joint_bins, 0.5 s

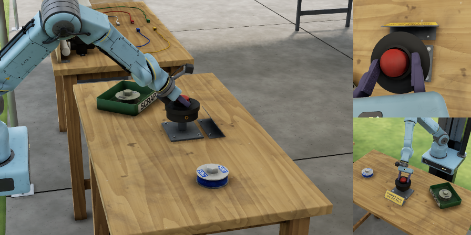R joints 35 41 43 108 60 -12 99, 683 -7 114, 70 18 -69, 24 -97 -1, 56. Torso joints 502. Camera 250 -1675 837, 22 89 -41, 97 -24 0

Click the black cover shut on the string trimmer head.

128 128 128 128 128 128 128 251 128
